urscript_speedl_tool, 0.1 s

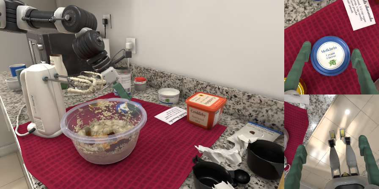R -107 -5 46, 0 100 0, -8 0 -100, 124. L -48 284 626, 48 87 13, 27 0 -96, 97. Camera 327, 0 37 93, 100 1 0

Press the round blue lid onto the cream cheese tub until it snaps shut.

speedl(in_tool([0.000, 0.000, 0.000, 0.00, 0.00, 0.00]), a=5) # right
rq_move(0) # right
speedl(in_tool([0.020, 0.000, -0.035, 0.00, 0.00, 0.00]), a=5) # left
rq_move(75) # left
